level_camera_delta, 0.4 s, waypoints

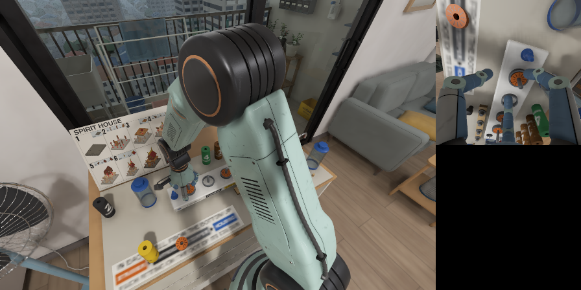R -130 624 373, -1 100 1, -22 -1 98, 62, tips 0 -39 146, 33 19 146, -34 19 146. Base. Camera 749, 0 71 70, 100 0 0

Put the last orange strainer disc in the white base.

R493548347499489500501t500500500i500500500m500500500 B500500500
